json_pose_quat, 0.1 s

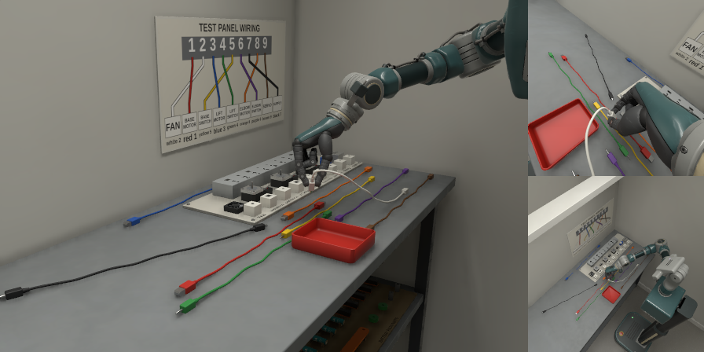R 459 -43 102, -19 34 -92, 87 48 0, 1, tips 15 35 124, 16 57 125, 6 45 63, -10 42 56, -22 42 51. Base. Camera 13 854 399, 51 -81 -28, -85 -53 1
{"arm": {"position": [0.459, -0.043, 0.102], "rotation": [0.173, -0.498, -0.844, -0.099], "gripper": 0.001, "thumb": [0.015, 0.035, 0.124], "index": [0.016, 0.057, 0.125], "middle": [0.006, 0.045, 0.063], "ring": [-0.010, 0.042, 0.056], "little": [-0.022, 0.042, 0.051]}, "base": [0.000, 0.000, 0.000]}

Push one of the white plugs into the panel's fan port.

{"arm": {"position": [0.476, -0.046, 0.105], "rotation": [0.194, -0.591, -0.769, -0.147], "gripper": 0.000, "thumb": [0.016, 0.048, 0.120], "index": [0.018, 0.045, 0.121], "ring": [-0.011, 0.043, 0.056], "little": [-0.021, 0.041, 0.051]}}
